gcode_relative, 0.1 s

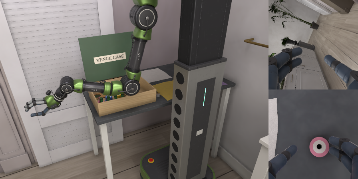R 466 -352 67, 50 -2 -87, -6 -100 -1, 62, tips 0 -40 145, 12 39 147, -12 39 146. L 193 842 146, 3 98 -21, 30 -21 -93, 44, tips 0 31 146, 12 -30 147, -12 -30 146. Base. Camera -848 729 715, 80 -38 -46, -45 -89 -4

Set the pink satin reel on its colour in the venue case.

T1 G91 G1 X0.5 Y-0.7 Z-7.6 A0.0 B0.0 C0.0 S62.7
T2 G91 G1 X0.0 Y0.0 Z0.0 A0.0 B0.0 C0.0 S44.3
